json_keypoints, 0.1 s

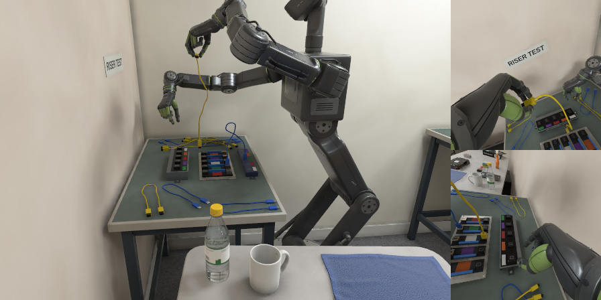R 583 -226 181, -30 19 -94, 51 86 1, 16, tips 15 25 124, 15 68 126, 7 44 74, -10 40 66, -21 39 59. L 472 -41 493, 19 -25 -95, -98 -3 -19, 12, tips 15 -32 124, 24 -59 125, 6 -59 125, -11 -43 56, -22 -42 51. Base. Camera 500 1186 553, -10 -93 -35, -99 11 -1
{"right": {"points": [618.5, -249.0, 293.3, 573.6, -241.6, 180.8, 591.8, -210.7, 181.3], "thumb": [14.9, 25.2, 124.5], "index": [15.0, 68.5, 125.8], "middle": [6.5, 43.6, 74.4], "ring": [-9.7, 40.3, 65.6], "little": [-21.2, 38.8, 59.5]}, "left": {"points": [449.7, -10.4, 606.7, 456.4, -41.1, 489.8, 488.2, -40.1, 495.8], "thumb": [14.8, -32.0, 124.3], "index": [24.0, -59.4, 124.9], "middle": [6.4, -59.4, 125.2], "ring": [-10.5, -42.7, 55.8], "little": [-22.0, -41.6, 51.3]}, "base": [0.0, 0.0, 0.000]}

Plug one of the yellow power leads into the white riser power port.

{"right": {"points": [619.2, -247.9, 293.1, 574.3, -240.7, 180.6, 592.4, -209.8, 181.1], "thumb": [14.8, 25.3, 124.5], "index": [15.3, 69.1, 125.8], "middle": [6.4, 43.7, 73.8], "ring": [-9.8, 40.0, 65.8], "little": [-21.0, 38.8, 59.5]}, "left": {"points": [450.6, -9.5, 626.3, 463.5, -40.3, 510.6, 483.1, -39.6, 514.3], "thumb": [16.8, -43.9, 121.3], "index": [22.6, -53.4, 122.9], "middle": [6.0, -53.9, 123.0], "ring": [-10.8, -43.0, 55.4], "little": [-21.2, -40.7, 52.1]}, "base": [-0.1, 0.0, 0.000]}
